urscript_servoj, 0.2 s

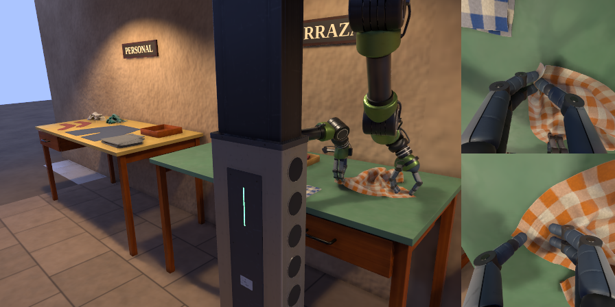R joints -13 28 49 -39 -87 -73, 604 -173 818, 0 0 -100, -3 100 0, 34, tips 0 -26 145, 12 25 147, -12 25 146. L joints -26 2 90 -23 -59 -142, 511 58 853, 0 0 -100, 99 10 0, 0, tips 0 4 146, 12 -7 147, -12 -7 147. Torso joints 730. Base. Camera -810 -576 1355, 69 67 -26, 69 -72 -4
servoj([-0.2243, 0.4874, 0.8501, -0.6832, -1.5141, -1.2757]) # right
rq_move(185) # right
set_thumb([0.000, -0.026, 0.145]) # right
set_index([0.012, 0.025, 0.147]) # right
set_middle([-0.012, 0.025, 0.146]) # right
servoj([-0.4469, 0.0420, 1.5753, -0.4087, -1.0334, -2.4860]) # left
rq_move(255) # left
set_thumb([0.000, 0.004, 0.146]) # left
set_index([0.012, -0.007, 0.147]) # left
set_middle([-0.012, -0.007, 0.147]) # left
set_torso([0.730])
set_base([0.000, 0.000, 0.0000])

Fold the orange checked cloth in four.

servoj([-0.2234, 0.4943, 0.8279, -0.6825, -1.5007, -1.2671]) # right
set_thumb([0.000, -0.027, 0.146]) # right
set_middle([-0.012, 0.025, 0.147]) # right
servoj([-0.4462, 0.0441, 1.5721, -0.4080, -1.0329, -2.4866]) # left
set_thumb([0.000, -0.016, 0.134]) # left
set_index([0.012, 0.007, 0.139]) # left
set_middle([-0.012, 0.009, 0.139]) # left
